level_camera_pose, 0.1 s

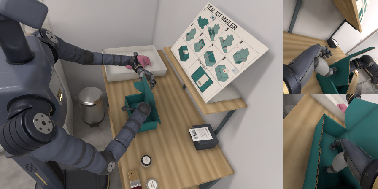R 75 903 667, 6 100 1, 7 -2 100, 70, tips 15 2 124, 24 87 125, 6 87 125, -10 40 66, -21 39 59. L 98 780 809, -6 23 -97, -100 0 6, 49, tips 13 -17 124, 21 -80 125, 4 -80 126, -13 -81 121, -27 -83 109. Base. Camera 920, 6 73 68, 100 -9 0
R519726417506600501507498600070t500500500i500500500m500500500r500500500l500500500 L524695452494523403400500506049t500500500i500500500m500500500r500500500l500500500 B500500500

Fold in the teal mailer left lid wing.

R519730416505600501507499600055t501506501i500501501r500500501 L525695447491519402400500509054t503506500
